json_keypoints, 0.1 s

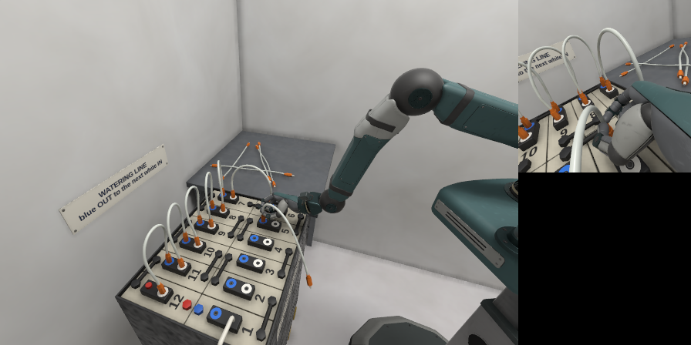R 293 625 914, -26 83 -49, 95 30 1, 0, tips 18 40 106, 19 56 108, 6 45 63. Base. Camera -321 678 1479, 84 -7 -54, -8 -100 -1
{"arm": {"points": [323.8, 525.0, 972.6, 283.4, 621.9, 913.7, 302.5, 627.9, 913.8], "thumb": [18.1, 39.5, 105.5], "index": [18.6, 56.4, 107.9], "middle": [6.0, 44.9, 63.1]}, "base": [0.0, 0.0, 0.000]}

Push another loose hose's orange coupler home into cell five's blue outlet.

{"arm": {"points": [321.9, 524.7, 963.3, 281.6, 621.3, 903.9, 300.7, 627.2, 903.9], "thumb": [21.7, 63.6, 86.5], "index": [24.7, 31.4, 87.9], "middle": [6.0, 45.0, 63.1]}, "base": [0.0, 0.0, 0.001]}
